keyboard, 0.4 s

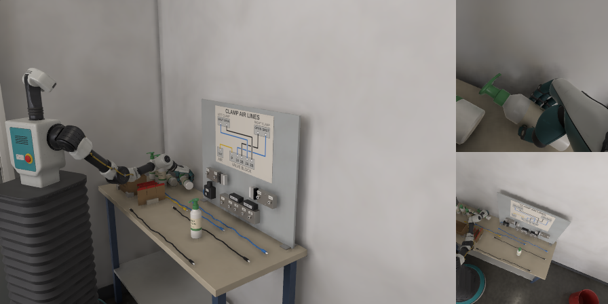R -267 756 2159, 15 96 22, 86 -24 45, 43, tips 17 16 124, 21 74 125, 4 73 125, -13 73 122, -27 71 109. Base. Camera 809, 0 26 97, 100 0 0

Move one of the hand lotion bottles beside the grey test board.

> a1 r10 s6 x15
